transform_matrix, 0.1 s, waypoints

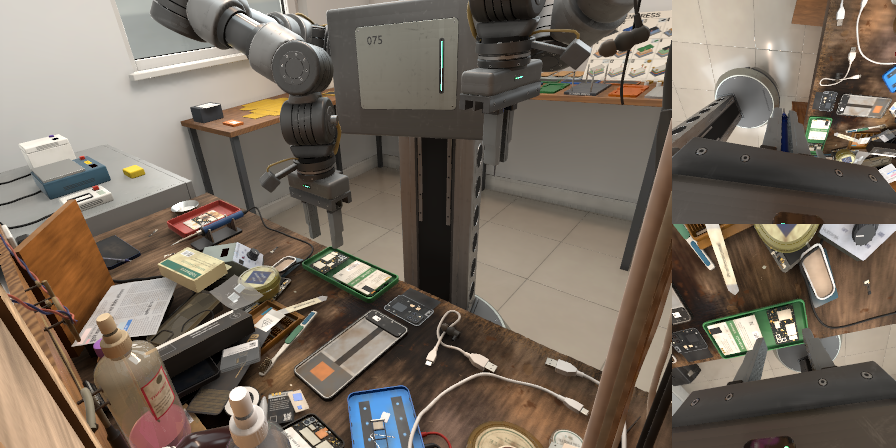R 437 -41 68, 0 0 -100, -28 -96 0, 50. L 370 230 218, 0 0 -100, 91 -41 0, 8. Base. Camera 956 330 425, -74 -49 -47, -50 86 -11
right matrix: 0.960 -0.278 -0.002 0.437 -0.278 -0.960 0.004 -0.041 -0.003 -0.003 -1.000 0.068; gripper: 0.050
left matrix: 0.413 0.911 0.001 0.370 0.911 -0.413 -0.001 0.230 -0.001 0.002 -1.000 0.218; gripper: 0.008
base: 0.000 0.000 0.000

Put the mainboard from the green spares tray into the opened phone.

right matrix: 0.960 -0.279 -0.002 0.437 -0.279 -0.960 0.003 -0.041 -0.003 -0.002 -1.000 0.065
left matrix: 0.416 0.909 0.000 0.370 0.909 -0.416 -0.003 0.230 -0.003 0.001 -1.000 0.218; gripper: 0.000
